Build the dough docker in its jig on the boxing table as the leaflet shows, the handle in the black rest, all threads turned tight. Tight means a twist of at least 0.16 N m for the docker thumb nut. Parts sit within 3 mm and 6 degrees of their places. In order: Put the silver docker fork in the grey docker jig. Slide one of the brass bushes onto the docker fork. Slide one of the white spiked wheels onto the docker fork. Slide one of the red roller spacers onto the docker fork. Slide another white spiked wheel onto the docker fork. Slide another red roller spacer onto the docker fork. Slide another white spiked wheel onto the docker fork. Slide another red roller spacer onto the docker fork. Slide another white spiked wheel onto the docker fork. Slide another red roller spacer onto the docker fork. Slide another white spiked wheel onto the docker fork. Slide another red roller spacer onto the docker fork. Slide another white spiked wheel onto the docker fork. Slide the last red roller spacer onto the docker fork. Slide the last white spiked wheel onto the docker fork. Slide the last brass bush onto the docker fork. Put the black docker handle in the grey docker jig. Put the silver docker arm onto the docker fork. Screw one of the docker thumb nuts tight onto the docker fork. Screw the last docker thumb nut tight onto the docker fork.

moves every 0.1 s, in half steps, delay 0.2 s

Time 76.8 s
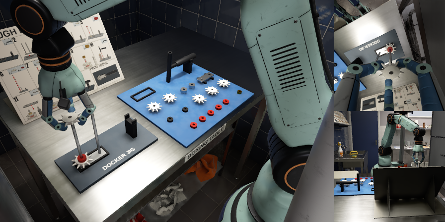C541 R446603359500600500401500514032t500479645i523511646m477511646e526509344

R500514504
R498520503
R500532500
R500560500
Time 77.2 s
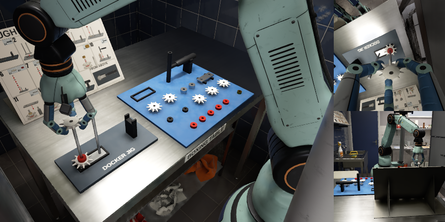C541 R446606360500600500401500514032t500479645i523511646m477511646e526510344

R500580500
R500576500
R500556500
R500530500
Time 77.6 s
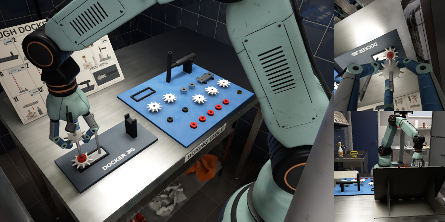C541 R446620360501600500401501514032t500479645i523511646m477511646e521512345

R500510500
hold
hold
Rm506499498
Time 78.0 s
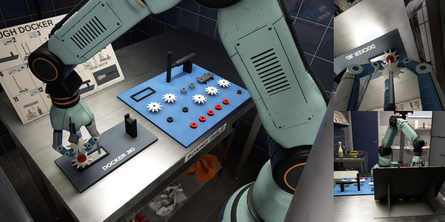C541 R446626360500600500401500514032t500479645i523511646m477511646e518515346

Rt500497500i497501499m502501499
Rt500490501i504505500m496505500
Rt500485501i508507500m492507500
Rt500488501i509507500m491507500
Rm494504500
hold
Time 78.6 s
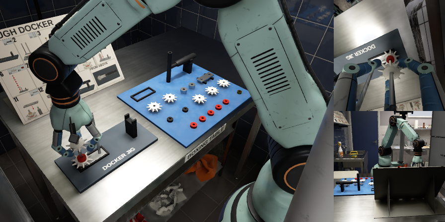C541 R446626360500600500401500514045t500469646i526514646m473515646e518515346

hold
R500496500
R500478500
R500452500
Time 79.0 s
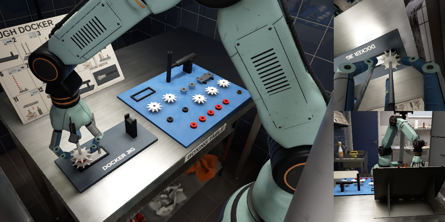C541 R446626360500600500401500514058t500463647i533519646m468519646e518515346

R500412500
R504384500
R529392514
R558416532
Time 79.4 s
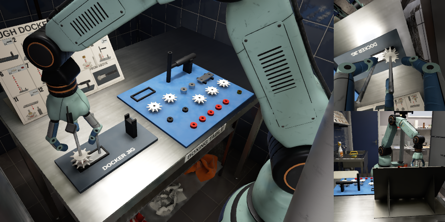C541 R446615360500600500401500514059t500463647i533519646m468519646e522512345

R589454550
R612488562
R622512566
R622524566
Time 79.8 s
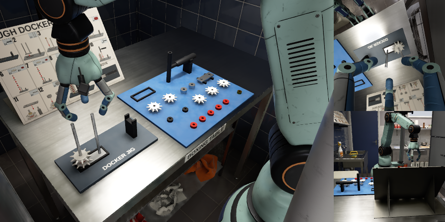C541 R458597366500600500401500514059t500463647i533519646m468519646e537504344

R620540565
R615550562
R612560562
R610564561
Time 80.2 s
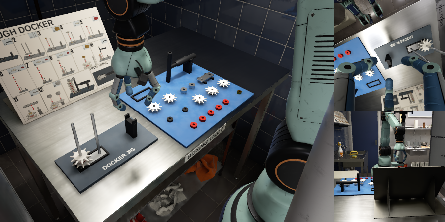C541 R484602380499600499401499514059t500463647i533519646m468519646e552500341

R610564561
R609564560
R605572558
R592574549
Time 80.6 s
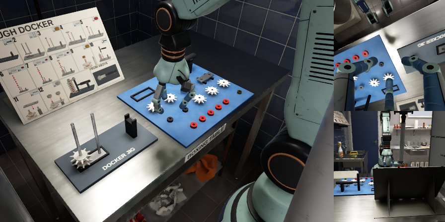C541 R508614394499600499401499514059t500463647i533519646m468519646e555500342

R558564532
R526550515
R507530504
R504516500
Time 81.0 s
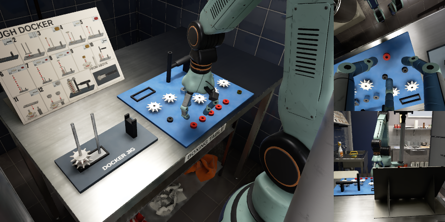C541 R526629404499600499401499514059t500463647i533519646m468519646e552502351

hold
hold
hold
R497512501t500506500i496497500m505497500
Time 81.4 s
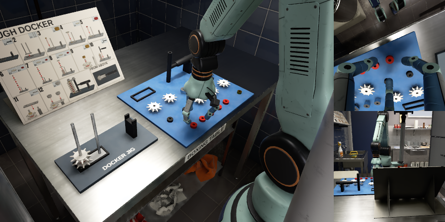C541 R528633404500600500401500514059t500463647i533519646m468519646e551503354

R498524499t500512500i491494500m510494500
R500534500i491495500m510494500
R499540502t500505500i496498500m504498500
R498536499t500502500i496498500m503498500
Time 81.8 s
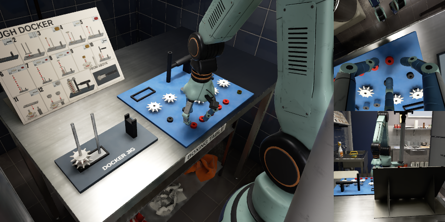C541 R527636404500600500401500514048t500469647i529516646m472516646e550504356

R498526499t500502499m503499499
R500512500t500505498i495497498m506497498
Rt500501500i499500500m501499500
Rt500503500i496498499m504498499
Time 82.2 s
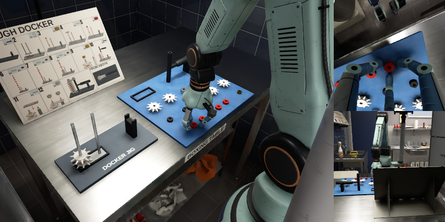C541 R527643404500600500401500514035t500475646i523513646m478513646e546507362

R500502500
Rm503498499
R500504500t500496501i502501501m496502501
Ri503502502
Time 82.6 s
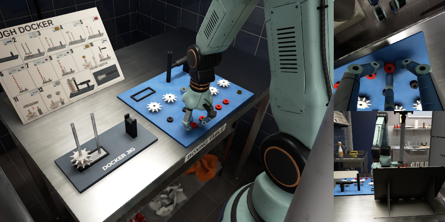C541 R527644404500600500401500514027t500478646i519511645m482511645e546507362

Rt500494502m496502502
Rt500494502i503502502
Rt500494502i504503502m497502502
Rt500494502
Rt500502502i498499502m503499502
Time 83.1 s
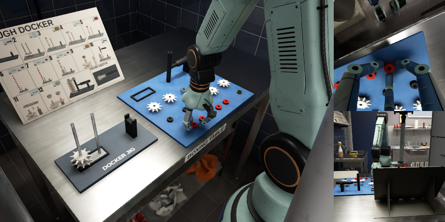C541 R527643404500600500401500514029t500477646i519511645m481511646e546507362

Rt500510501i492496501m509495501
R500504500t500511500
Rt500506497i494497497m507496497
Rt500504497i493496496m509495496
hold
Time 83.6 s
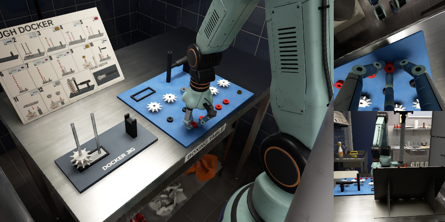C541 R527643405500600501401500514020t500483648i516509648m483510648e547506362

hold
hold
R500502496
R500490496
R499470494
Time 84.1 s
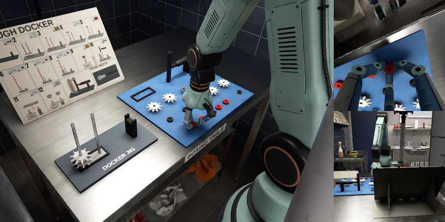C541 R527643405500600501401500514020t500483646i515508646m483510647e547506362

R487438491
R469414485
R440416471
R414428457
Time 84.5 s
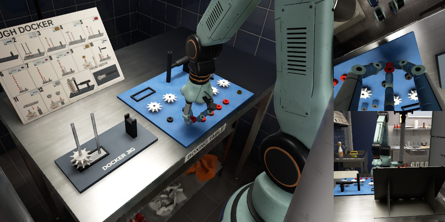C541 R525634403500600500401500514019t500483646i515508646m484509647e549504356

R400436452
R398436451
R399436450
R399436450
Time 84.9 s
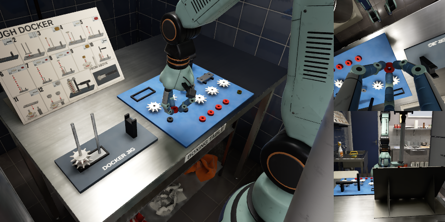C541 R506618394501600501401501514019t500483646i515508646m484509647e553500345

R399440450
R398448451
R396458450
R398470451
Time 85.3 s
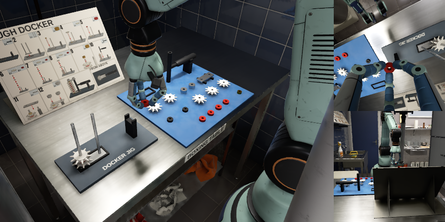C541 R485604383501600501401501514019t500483646i515508646m484509647e551500342

R399480450
R403488452
R404496453
R411500457
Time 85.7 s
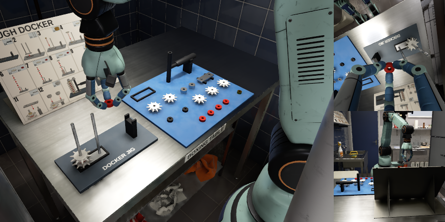C541 R463598372501600501401501514019t500483646i515508646m484509647e541503344

R433502467
R458502480
R479500489
R489500495
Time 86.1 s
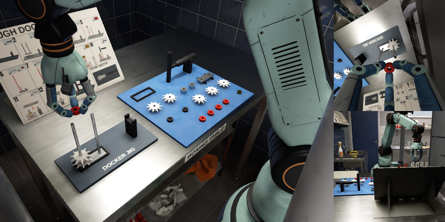C541 R447598364501600500401501514019t500483646i515508646m484509647e528508345

hold
hold
hold
R503506492
R504512486
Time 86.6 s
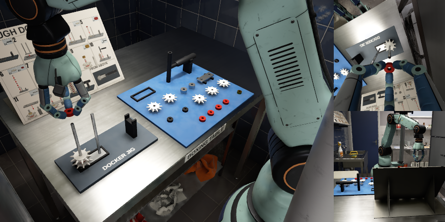C541 R444598363500600500401500514019t500483646i515508646m484509647e526510345

R505514484
R504512486
R503512492
R502512497
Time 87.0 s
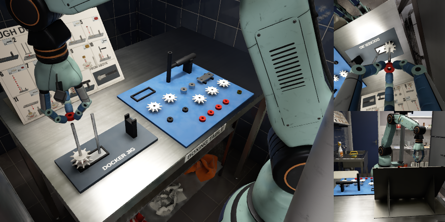C541 R445600360500600500401500514019t500483646i515508646m484509647e526509344

R500512500
R498514503
R500524504
R500538500
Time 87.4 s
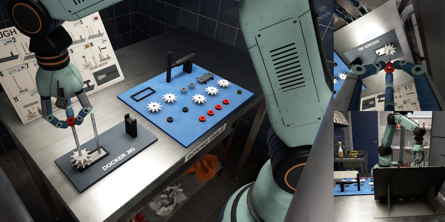C541 R446602359500600500401500514019t500483646i515508646m484509647e526509344

R501566498
R500588500
R500586500
R500566500
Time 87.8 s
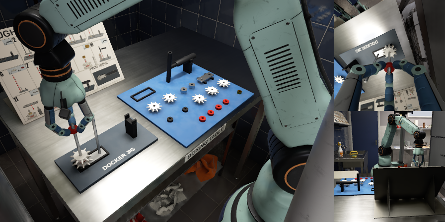C541 R445611360500600500401500514019t500483646i515508646m484509647e523511345

R500534500
R500510500
hold
R500500500t500504499i493498498m508495496
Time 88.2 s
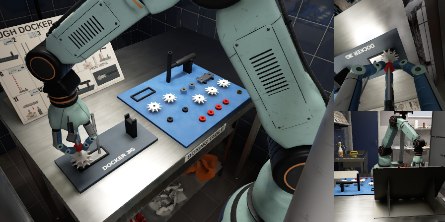C541 R445626360501600500401501514019t500482646i515508646m484509647e517515346

Rt500503499i495499498m506496497
R500498500t500501499i498499499m502499499
R500494500t500499500i501500500m499501500
R500476500t500497500i503501500m497502500
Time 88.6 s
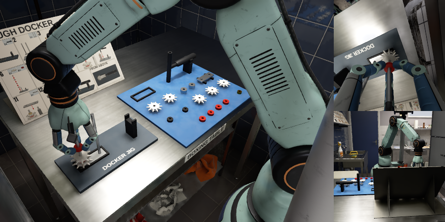C541 R445626360500600500401500514020t500482647i516508647m484509647e517515346

R500454500t500495500i504503500m496503500
R500418500t500484499i514509499m486508499
R503390502t500485500i513509500
R524392518
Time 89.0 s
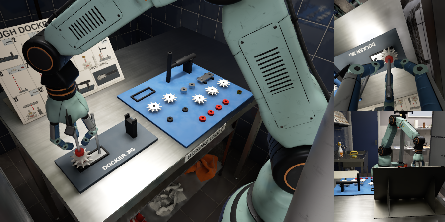C541 R445618360500600500401500514029t500477647i519510647m480511647e520513346

R546414539
R573452564
R593488581
R603506588
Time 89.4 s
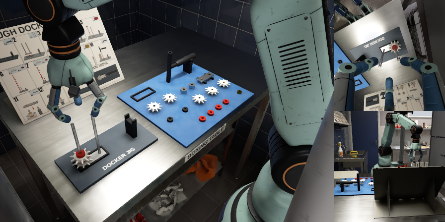C541 R452597366500600500401500514055t500464647i531518647m469518647e531507344

R603514588
R601524586
R600532588
R600538588
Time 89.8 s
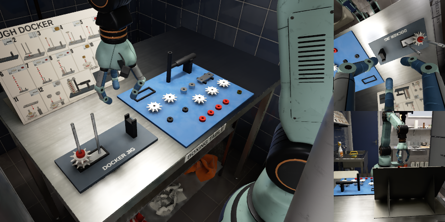C541 R474599384499600499401499514056t500464647i531518647m469518647e544503345

R600542585
R598544584
R597544586
R599544587
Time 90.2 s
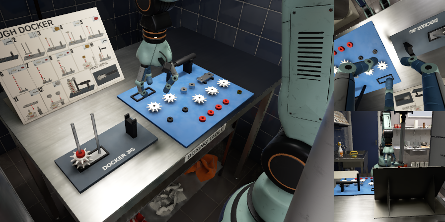C541 R495607403499600499401499514056t500464647i531518647m469518647e549502348

R599544587
R598546584
R598546584
R593552581
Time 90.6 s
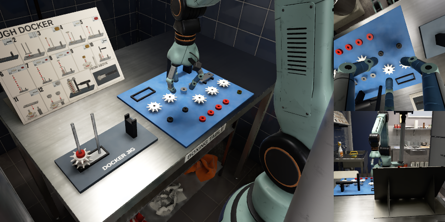C541 R517616422499600499401499514056t500464647i531518647m469518647e549504356

R582558572
R551552547
R521542518
R507528504
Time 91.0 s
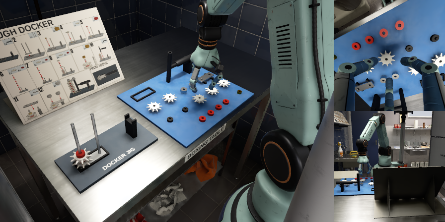C541 R535627438499600499401499514056t500464647i531518647m469518647e551509370

R503516502
R502508501
hold
hold
